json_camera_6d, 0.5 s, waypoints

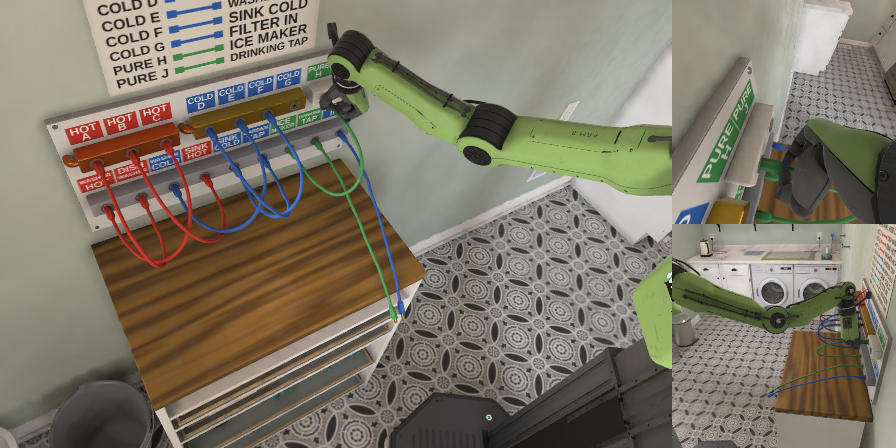R -14 -249 1132, -61 32 72, 77 5 63, 0, tips 17 37 106, 19 53 108, 7 45 63, -10 44 56. Base. Camera 1904, 13 -59 -80
{"arm": {"position": [-0.014, -0.249, 1.132], "rotation": [-0.169, -0.945, 0.281, 0.773, 0.050, 0.633], "gripper": 0.000, "thumb": [0.017, 0.037, 0.106], "index": [0.019, 0.053, 0.108], "middle": [0.007, 0.045, 0.063], "ring": [-0.010, 0.044, 0.056]}, "base": [0.000, 0.000, 0.000]}

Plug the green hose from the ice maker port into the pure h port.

{"arm": {"position": [-0.016, -0.257, 1.129], "rotation": [-0.155, -0.951, 0.268, 0.764, 0.056, 0.643], "gripper": 0.001, "thumb": [0.021, 0.060, 0.089], "index": [0.024, 0.030, 0.090], "middle": [0.007, 0.045, 0.063], "ring": [-0.010, 0.043, 0.055]}, "base": [0.000, 0.000, 0.000]}
